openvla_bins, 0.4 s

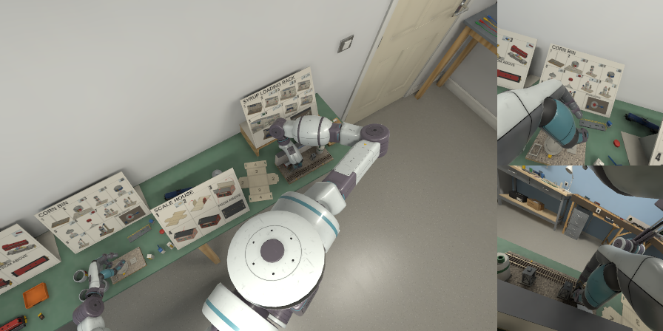R 255 -9 1611, 17 43 89, 41 79 -46, 0, tips 21 44 153, 24 73 155, 9 56 79. L -588 422 1327, 45 -22 87, 81 51 -29, 13, tips 21 -34 153, 23 -81 154, 9 -54 93. Base. Camera 2392, -4 -43 -90

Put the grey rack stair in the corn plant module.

127 129 130 126 127 128 0 128 128 128 128 128 128 128 128 128 128 128 128 128 128 128 28 128 128 128 128 128 128 128 128 128 128 128 128
